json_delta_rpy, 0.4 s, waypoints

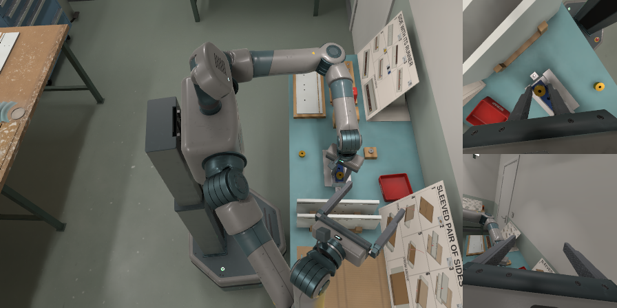R 446 -365 1416, 73 67 -12, 68 -71 17, 128. L 499 -49 928, 1 0 -100, -76 64 -1, 41. Base. Camera 172 -716 2300, -6 52 -85, 99 -8 -12

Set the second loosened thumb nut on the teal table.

{"right": {"position": {"x": 0.0, "y": 0.2, "z": 0.1}, "rotation": {"roll": -0.1, "pitch": 0.0, "yaw": 0.0}}, "left": {"position": {"x": 0.0, "y": -0.2, "z": 0.3}, "rotation": {"roll": 0.1, "pitch": 0.0, "yaw": -12.8}, "grip": 0.01}, "base": {"forward": 0.5, "left": 0.1, "turn_left": 0.0}}
